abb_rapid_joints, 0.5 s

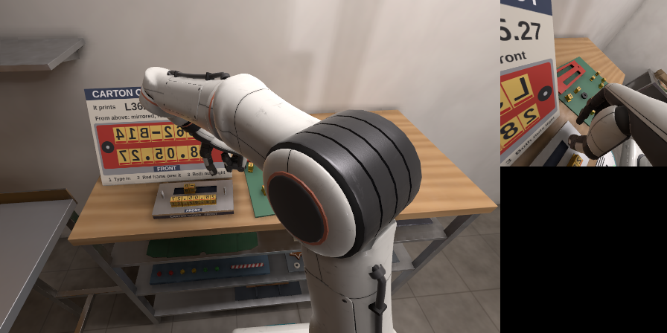R joints -34 14 92 -63 105 81, 544 189 96, -4 7 -100, 25 -97 -8, 17, tips 29 33 177, 30 80 178, 9 62 105, -14 57 94, -31 56 87. Torso joints 381. Base. Camera 24 152 593, 73 -5 -68, -7 -100 0
MoveAbsJ [-33.8,13.9,92.4,-63.5,105.1,81.0], vmax, fine, tool0;
g_MoveTo 17.0;
Set_thumb [29.3,32.8,177.2];
Set_index [30.3,80.2,177.6];
Set_middle [8.6,61.9,105.4];
Set_ring [-13.8,56.9,93.9];
Set_little [-31.0,55.7,87.3];
Set_torso [381.0];
Set_base [0.0,0.0,0.0];

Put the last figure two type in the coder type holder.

MoveAbsJ [-30.1,18.2,86.9,-65.7,118.6,88.8], vmax, fine, tool0;
g_MoveTo 16.8;
Set_thumb [29.1,33.0,177.2];
Set_middle [8.5,61.2,105.7];
Set_ring [-13.8,56.9,93.8];
Set_little [-31.2,55.4,87.0];
Set_base [-0.1,0.0,0.0];
